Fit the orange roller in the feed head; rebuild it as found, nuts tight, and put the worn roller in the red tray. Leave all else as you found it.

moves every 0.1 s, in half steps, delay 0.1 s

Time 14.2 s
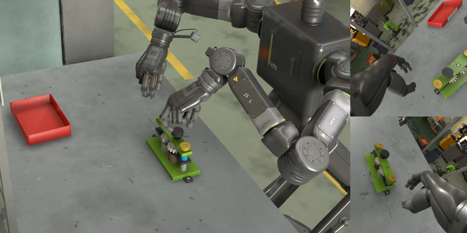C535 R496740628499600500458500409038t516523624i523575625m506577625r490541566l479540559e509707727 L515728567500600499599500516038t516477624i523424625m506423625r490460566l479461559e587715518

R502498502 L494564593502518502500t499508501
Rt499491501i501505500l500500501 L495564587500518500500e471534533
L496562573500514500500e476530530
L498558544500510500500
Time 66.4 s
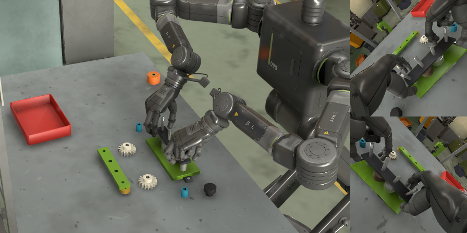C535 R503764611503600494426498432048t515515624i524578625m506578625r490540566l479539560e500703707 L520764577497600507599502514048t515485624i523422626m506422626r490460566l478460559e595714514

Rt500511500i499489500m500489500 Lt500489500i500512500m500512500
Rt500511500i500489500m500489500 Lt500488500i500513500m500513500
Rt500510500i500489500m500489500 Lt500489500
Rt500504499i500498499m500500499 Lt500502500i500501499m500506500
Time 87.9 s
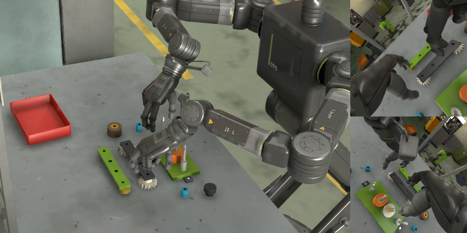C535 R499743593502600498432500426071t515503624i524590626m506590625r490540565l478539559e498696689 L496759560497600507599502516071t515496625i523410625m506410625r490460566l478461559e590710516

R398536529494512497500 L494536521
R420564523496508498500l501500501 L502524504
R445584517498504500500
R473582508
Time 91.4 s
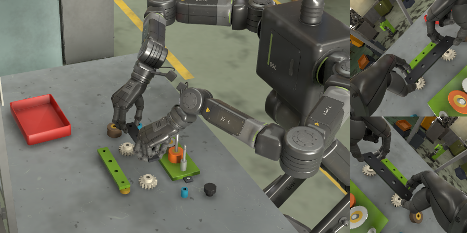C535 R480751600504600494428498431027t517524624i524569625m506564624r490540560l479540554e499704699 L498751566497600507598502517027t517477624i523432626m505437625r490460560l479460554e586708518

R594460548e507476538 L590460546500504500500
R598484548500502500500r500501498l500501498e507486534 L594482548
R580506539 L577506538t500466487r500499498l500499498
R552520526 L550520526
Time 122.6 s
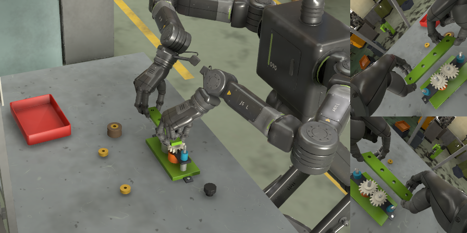C535 R497744608503600493426498433027t516523624i525568626m507563624r490542556l478541551e500698706 L514744574497600506599502515027t516477624i523432626m507437625r490458557l478458552e592702514

R525518510 L523518512
L508506505t500466488r500499499l500500499
R502498500500498500500
hold
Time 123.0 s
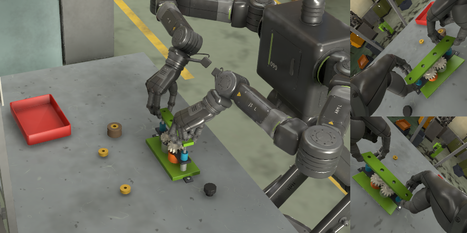C535 R503747611503600494426498433027t516523624i525568626m507563624r490542556l478542551e501699708 L520747577497600507599501515027t516477624i523432626m507437625r490458556l478458551e594704514

R504496502t500534488m499487495r500501500
R502498502 L502498504
R498502500 L500502504500500502500
R498506500 L498508502
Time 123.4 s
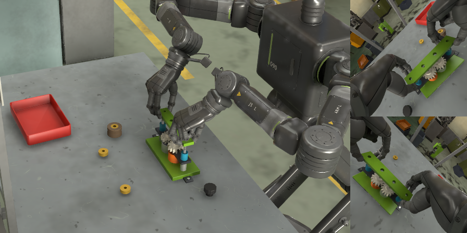C535 R503747611503600494426498433027t516523624i525568626m506563625r490543556l478542551e501699708 L520747577498600507599501515027t516477624i523432626m507437625r490457556l478458551e594704514

R500510500 L500510502
R502512502 L502512502
R502512502 L502512502t499466488i498520494
R502508502 L502510502
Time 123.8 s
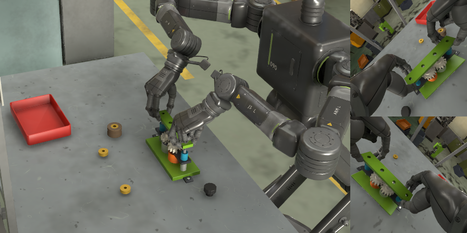C535 R503750611503600494426498433027t516523624i525568626m506563625r490543556l478542551e501701708 L519750577497600507599502516027t516477624i523432626m507437625r490457556l478458551e594706514

R502502500
hold
hold
R502502500502498500500e499494494 L502502502
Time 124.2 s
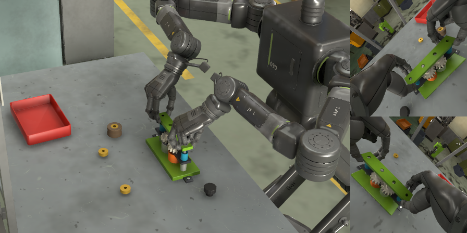C535 R503751611503600494426498433027t516523624i525568626m506563625r490543556l478542551e501702708 L519751577497600507599502516028t516477624i524432626m507437625r490457556l478458551e594707514

R504508500e498498498 L502508502
R504510500e500504496 L502512502
R504510500e500508498 L502510502
R502504500e500502500 L502504502
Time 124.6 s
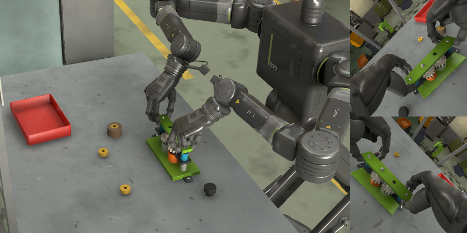C535 R503753611503600495426499433027t516523624i524568626m506563625r490543556l478542551e500702708 L519753577497600507599502516028t516477624i524432626m507437625r490457556l478458551e594708514

hold
hold
hold
R504502502 L502502502
R504508502 L502508502
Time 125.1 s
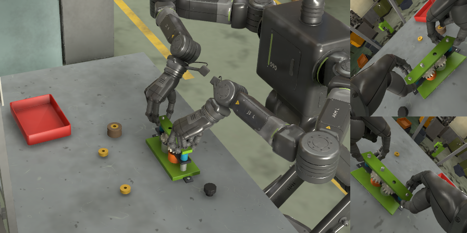C535 R503754611503600495426499433027t516523624i524568626m506563625r490543556l478542551e500702708 L519754577497600507599502516028t516477624i524432626m507437625r490457556l478458551e594708514

hold
R502502500
Rt499534488i497479493
Lt498466488
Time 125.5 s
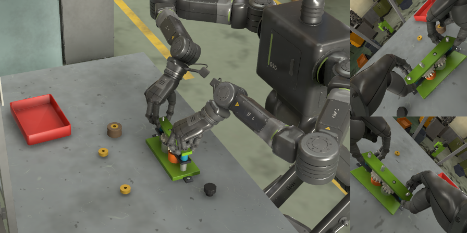C535 R503756611504600495426499433027t516523624i524568626m506563625r490543556l478542551e501703708 L519756577497600507599502516028t516477624i524432626m507437625r490457556l478458551e594709514

hold
R502496500500500500500t499518495i498489497m500494497 L502498502t498482495i499510497m499507497
Rt501500500i500500501m500499500 L502496502t501500500i500501500m500501500
Rt500499500i500501500m500501500 Lt500501500i500499500m500499500
R502496502t500499500i500502500m500502500 Lt500501500i500499500m500499500
R502496502t500499500i500502500m500502500 Lt500501500i500498500m500498500
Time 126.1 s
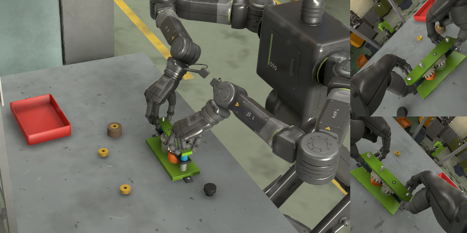C535 R503756611504600495426499433032t516520625i524569626m506564625r490543556l478542551e500703707 L519756577497600507599502515032t516479625i524430626m507435625r490457556l478458551e594709514

R502494502t500498500i500503500m500503500 L502496500t500502500i500498500m500498500
R502480502t500494499i500507499m500510500r500498503l500499503 L502480500t500506499i500493499m500490499r500501504l500501503
R502454500t499490500i500511499m500515500r500497504 L502454500t499509500i500489499m500485500
R490440495500496502500t499489500i500513499m500517500r500500505l501498506 L485438491t499511500i500487499m500483500r500502507l501502506e492460501
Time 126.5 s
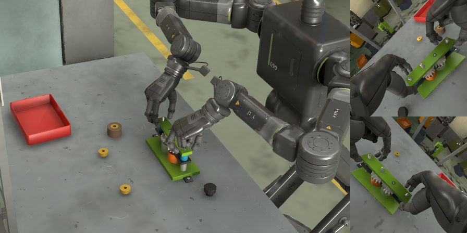C535 R503754611504600495426499433038t516518624i524573626m506569625r490542557l478541551e501702708 L519754577497600507599502515038t516482624i524427626m507431625r490458557l478459551e594709514

R469442487500486502500t499494500m500511500r500500504l501499503 L458440475498500498500
R442458477502476502500i500504500r500500502 L428456458496498498500t500504500i500496500r500499503l500500503
R417480467502468502500r500500502l500500502e497490490 L409478448496498498500t500501500r500500502l500500502
R404494460502462504500r500500502e496496476 L403498444494498499500r500500502
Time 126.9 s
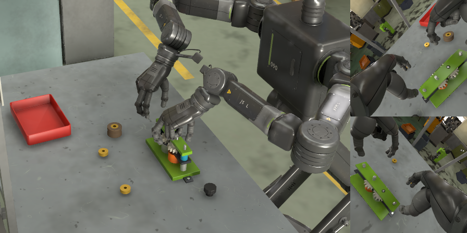C535 R495743608503600496434499424062t515508624i524586625m506585625r490541562l478540556e500697707 L509743571498600505599501516063t515492624i524414625m507415625r490459563l478460557e591702515

R402500458502460504500r500500502e493502464 L401508442494496497500
R413502463502460504500r500500502l500500502 L405520444494496499500l501500501
R425514470502460504500 L415546449494498499500r500501501
R436524473501464506500r500499501l501500501 L432568460
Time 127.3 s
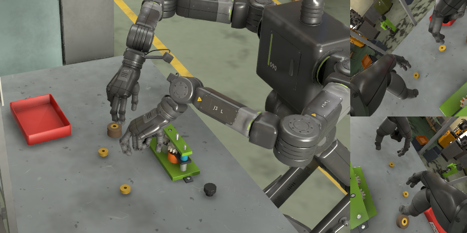C535 R475744600502600499458500409062t515508624i524585625m506585625r490541565l478539559e499697701 L489746559500600502598499517063t515492624i524414626m507414625r490459565l479461559e582702520

R440542475500470504500r500499501 L453592472e474540524
R448564478500480504500 L474594482
R460586481 L491578491
R475592490500498502500 L500552500
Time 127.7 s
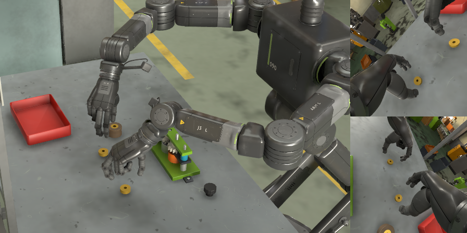C535 R464752595501600500475500403062t515508624i524585625m506585625r490540566l479539559e498704691 L480761554501600500598499517063t515492624i524414626m507414625r490460566l479461559e576709525

R490574497
R498544500e501518488 L502502502
R502520500
hold
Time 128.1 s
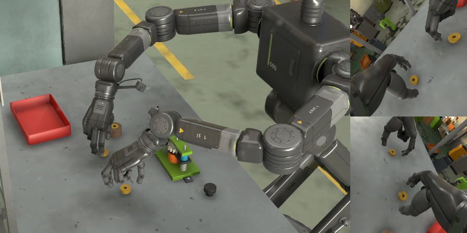C535 R460768594500600500475500403062t515508624i524585625m506585625r490540566l479539559e499712687 L479768554500600500598500517063t515492624i524414626m507414625r490460566l479461559e576713526

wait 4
R502496502
hold
R502496502
hold
hold
R502508502t500506500i499494500m500494500 L504508500t500495500i500505500m499505500
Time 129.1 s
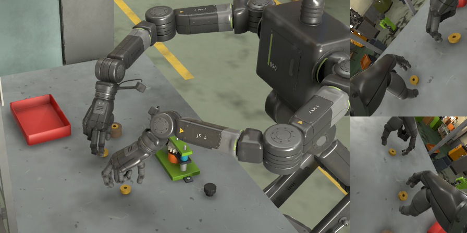C535 R460768594500600500475500403062t515508624i524585625m506585625r490540566l479539559e499712687 L479768554500600500598500518063t515492624i524414626m507414625r490460566l479461559e576713526

R502518502t500512500i499489500m500489500 L506520501500498500500t500489500i500511500m499511500
R502526502t500512500i500488500m500488500 L506528501t500489500i500512500m500512500
R502524500t500511500i500488500m500488500 L502524502t500489500i500512500m500512500
R502514500t500510500i500488500m500488500 L502516500t500490500i500513500m500512500
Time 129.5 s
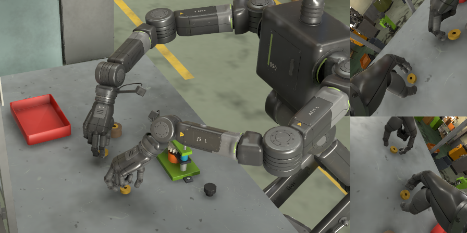C535 R460772594500600500475500403039t515519624i524574625m506574625r490540566l479539559e499713687 L480772554500600500598500518042t515482625i524426626m506426625r490460566l479461559e576715526

Rt500509500i500488500m500488500 Lt500490500i500513500m500512500
Rt500510500i500494500m500495500 Lt500490500i500506500m500510500
Rt501502499i500498499m500499499 Lt500497500m500500499
Rt502511497i499495498m500496497r500500498l500500499 Lt501491497i499504498m500503498r500500499
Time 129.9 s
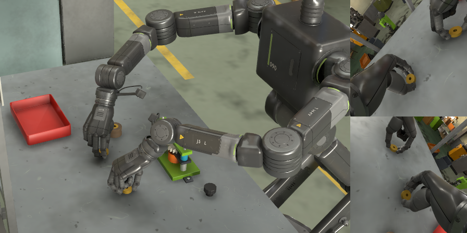C535 R460773594500600500475500403023t514526625i524564626m506564626r490540566l479539559e499715687 L480774554500600500598500518023t515475625i524437626m506436626r490460566l479461559e576716527

R502494502t502519493i498490496m500490495r500500497l500500497 L502494500t501483494i498509497m500507496r500500497l500500497
R502470500t502522493i498489497r500500497 L502470500t502477492i498512496m499512495
R502438500t502522493i498487496m499489496r500500497l501500497 L502440502t501485496i499508498m499508497r500500497l501500497e499468494
R508408503r500500497 L506410505t501486496r500500497l501499498e501452490
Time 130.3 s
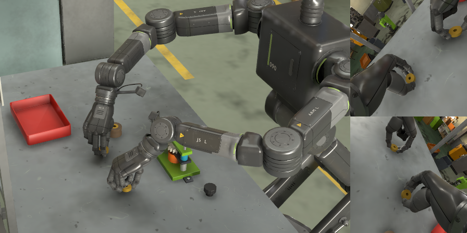C535 R460770594500600500475500403021t515528624i524564625m507564625r490540563l479539557e499714687 L480771554500600500598500518021t515472624i524437625m506436625r490460563l479461557e576715526

R521390508r500500497l501501498 L517394511t501485496i498508497m500508497l501499498e501448490
R540396517500494500500r500500497l500501498 L536396521500496500500t501483495i498509497m500510496r500500497l500500498e513452485
R560412525500488500500 L555410531500492500500t501480494i498510497l500500498e519458482
R581440533502476500500r500501497l500500498 L576436544500482500500t501479493i498511496m500511495r500499497l500500498e519468484
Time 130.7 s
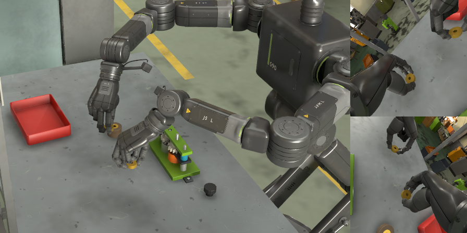C535 R466750596499600500478500402021t515528624i524564625m506563625r490540559l479540554e498704692 L485751557500600500598500520021t515472624i524438625m505436625r490460560l479460554e578705523

R594462538502468498500 L589460551500474498500l500499498e515478489
R604480541500464498500 L595480558500470498500m500511496r500499498e515486489
R606494545500466498500m500491497r500501499l500501499 L597492558500472500500e504494498
R606500543500466498500 L597500558500474500500e500498500
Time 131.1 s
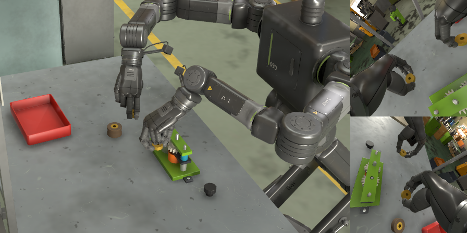C535 R482743603499600500496500400020t515528624i524564625m506562625r490541557l479540552e499701702 L500744565500600500594500535021t515472624i524438625m506436625r490459557l478459552e582700520

R598502540500468498500 L591504552500474498500i498510497r500499499l500499499e491500507
R573510530500478500500r499501499l500501499 L568512540500482498500e489504507
R548520520502488500500 L544520526
R525516508502496498500 L523518514502498498500r499498499
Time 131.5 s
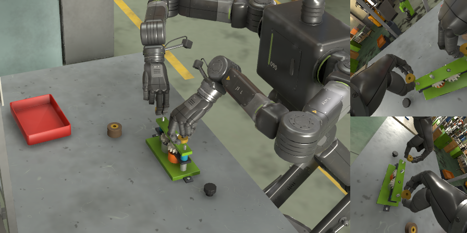C535 R502745611499600500517500402021t515528624i524564625m506563625r490542556l478542551e501702711 L519745576499600500587501550021t515472624i523438625m506436625r490458556l478458551e582700521

R508504501
hold
hold
hold
R502502498 L498502500
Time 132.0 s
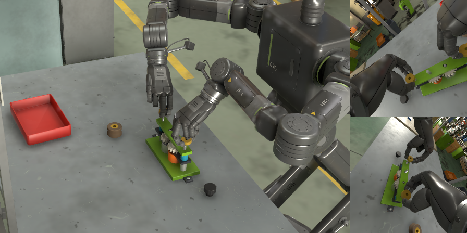C535 R504747612500600500518500402021t515528624i524564625m506563625r490542556l478542551e502703712 L520747577500600500586500551021t515472624i523438625m506436625r490457556l478458551e581701521

R502508496 L496506500
R502512496 L498512502
R502512498 L502512502
R502512500 L504512500
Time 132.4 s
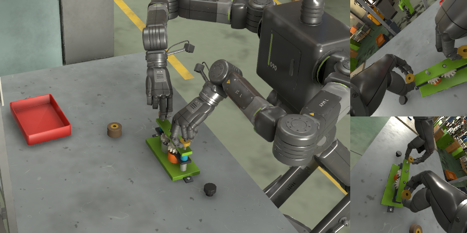C535 R504748611500600500518500402021t515528624i524564625m506563625r490542556l478542551e502704711 L520748577500600500586500550021t515472624i523438625m506436625r490457556l478458551e581702521

R502512500500502500500 L504512500500502500500
R502506500500516500500 L502508500500516500500
R502500500498534500500e503488512 L502502500498532500500
R502500500500556502500 L502498502500556500500
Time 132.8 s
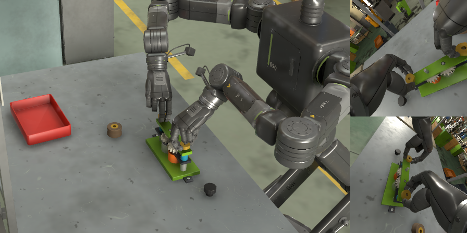C535 R504751611500600500511500401020t514527624i524563625m506562625r490542556l478542551e502705712 L520751577500600500590500544020t515472624i523438625m506436625r490457556l478458551e582704520

R502500500500574502500 L502498502500574500500e557494467
R504500500500578500500 L502498500500578500500
R502500500500570500500 L502498500500570502500
R502500500500544500500 L502498500502544502500t500480494m500511495
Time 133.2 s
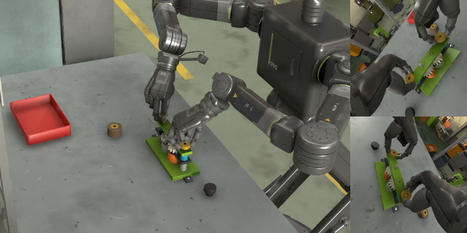C535 R504751611500600500463500407020t513528624i524563625m506563625r490542556l478542551e502702713 L520751577500600499600500497020t515472624i523438625m506436625r490457556l478458551e592703515

R502500500500520500500
Rt505522493r500501500
R502500500500500500500
hold
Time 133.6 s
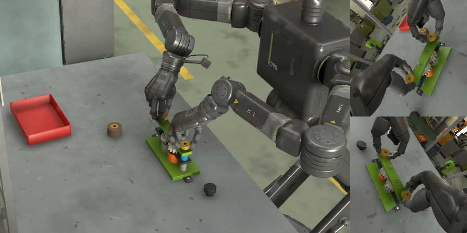C535 R503751611500600500450500413020t513527624i524563625m506563625r490543556l478542551e501702711 L520751577500600500599500484021t515473624i523438625m506436625r490457556l478458551e595703513

Rt503513497i499493498m500495498 Lt500488497i499505498m500506498
R504498500t500501500i500499500m500499500 L502496500t500499500i500501500m500501500
Rt500499500i500501500m500501500 Lt500501500i500499500m500499500
Rt500499500i500502500m500502500 Lt500501500i500499500m500499500
Rt500499500i500502500m500502500 L502496500t500501500i500498500m500498500
R502496502t500498500i500503500m500503500 Lt500502500i500497500m500497500
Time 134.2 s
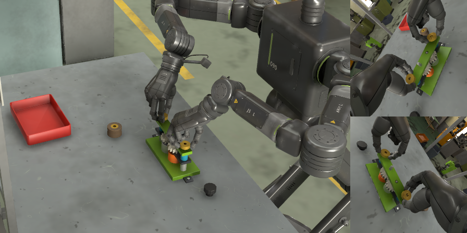C535 R504751611500600500451500413025t513525624i524565625m506565625r490543556l478542551e501702711 L520751577500600500599500484025t515475624i523436625m506435625r490457556l478458551e595703513

R506496496t501493500i500508500m500510500r500499502l500499501 L502494500t500508500i500490500m500492500r500501502l500501501
R511500485t501493500i500509500m500511500r500498506l501497503 Li500490500m500492500r500502506l501502505
R511502469t501496500m500507500r500499504l501497504 L498498496t500504500r500501504l500501504
R500502452t501499500r500497504l501499506 L489502487m501497500r500503504l501502504
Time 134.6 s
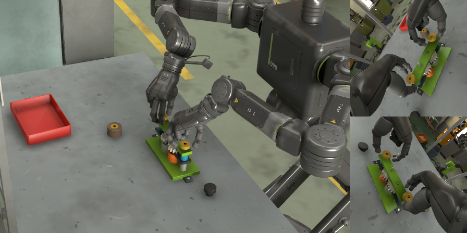C535 R505751610500600500451500413038t514519624i524572625m506573626r490542558l478541552e501702709 L520750577500600500599500484039t515481624i524428626m506428625r490458558l478459552e595703513

R484498449r500499505l500500505 L474504480r500502504l501502503
R463498463 L456502484l501501503
R453498490t499505500r500501503 L448500500
R454498524t496505500l501500501 L452498526r500500502l500500502e452494524
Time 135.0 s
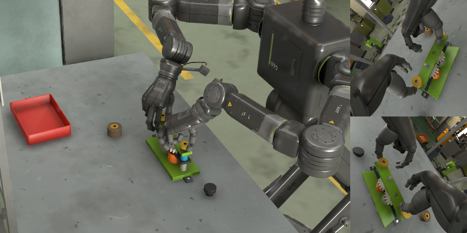C535 R501751600500600500451500413044t520516625i524575626m506576626r490540565l478539558e499703700 L513751574500600500599500484046t514486625i524425626m507425625r490461564l479461558e594703513

R472498547t494503499 L472498547t502495500
R499500558t492497500e510494551 L505496558t505494500r500499501l500500501
R532500547t493492500 L534496547t507497500r500499501
R554500518t497488501 L556498519t507502501
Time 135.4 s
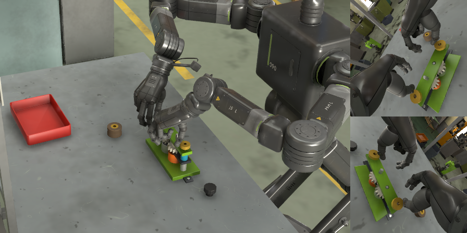C535 R496751607500600500451500413032t512528623i524575626m506576626r490540566l479539559e500703707 L509751581500600500599500484037t512476624i524425626m507425625r490460565l478461559e586702517

R553500483t501489501 L553500483500500500500t504505501
R532500455t506493501 L528500455500500500500t501504500
R500500448t508499501 L498500448t499503500
R467498461t507504501 L466500459t494502500
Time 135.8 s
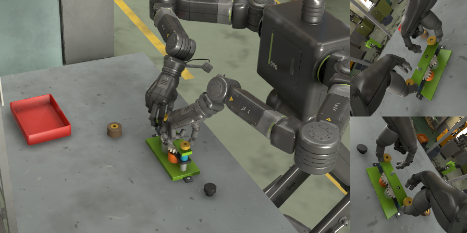C535 R505751604500600500451500413051t511509624i524575626m506576626r490540566l479539559e500703704 L517751578500600500599500484042t522482625i524425626m507425625r490460566l478461559e592703514

R451498488t504508500 L450500484t492498500
R450500522t499510500 L450500520t493492499
R468500547t493509499 L470498547t498491499
R497500558t489502500e510494551 L501496556t503491499e469494517
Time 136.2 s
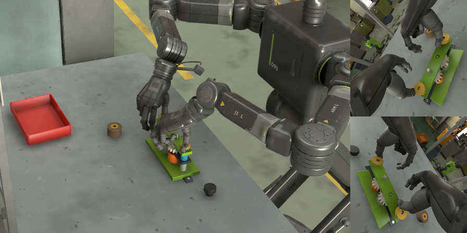C535 R497751602500600500451500413037t526523624i524575626m506576626r490540566l479539559e499703702 L509752576500600500599500484046t509486624i524425626m507425625r490460566l478461559e590703516

R530502550t488494501e507494538 L530496548t507494500
R554502521t492486502 L554498521t509500501
R555502487t498482503 L553500489t508505502
R536500457t506486502 L532500457t504509502
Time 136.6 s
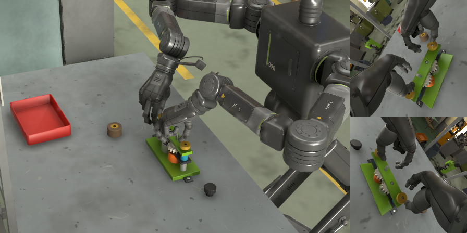C535 R501751609500600500450500413038t505522623i524575626m506576626r490540566l479539559e501702709 L514751583500600500599500483032t516472623i524425626m507425625r490460566l478461559e587703517

R503500446t509495501 L503502446t500510502
R470500456t510502501 L470502454t495509501
R451500486t506509500 L450502480t490503500
R450500520t501512500 L447500517t491495499
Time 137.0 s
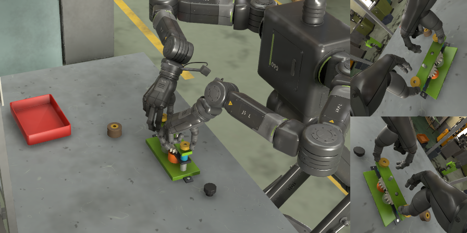C535 R502751600500600500451500413054t520506625i524575626m506576626r490540566l479539559e499703700 L514751574500600500599500484052t520491625i524425626m507425625r490460566l478461559e593703514

R466500547t494512499 L468500545t495490499e460494522
R493502559t487507500 L499498558t501489500
R524504550t485497501 L528496550t508490500
R550506526t486486502 L553498528t513496501
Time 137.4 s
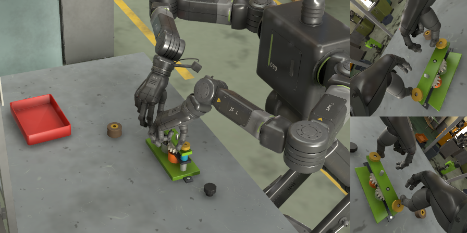C535 R497751605500600499450499413028t524533622i524575626m506576626r490540566l479539559e500703706 L509752578500600500599500484042t503482623i524425626m507425625r490460566l478461559e587702517

R556504495t491477504 L556500493t513506502
R541504466t499470505e490498455 L537502461t508512503
R516504456t506465506 L508502449t501515503
R491506463t512465506 L476502456t494515502
